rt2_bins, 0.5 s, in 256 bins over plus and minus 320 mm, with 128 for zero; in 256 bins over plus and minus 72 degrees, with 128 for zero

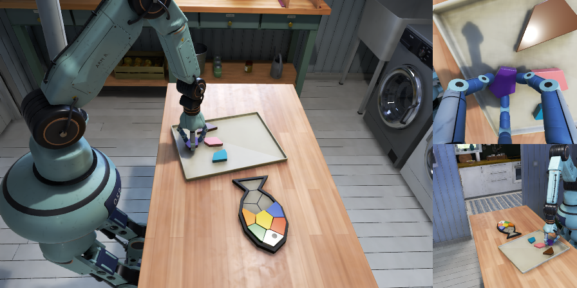R 306 252 823, 0 0 -100, 89 -46 0, 42, tips 0 -29 147, 25 14 146, -25 15 146. Base. Camera 356 -583 1604, 3 73 -69, 100 -2 3

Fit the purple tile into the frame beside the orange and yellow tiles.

0 129 126 143 128 128 131 206 128 128 128 128 128 128 128 128 128 128 128 128
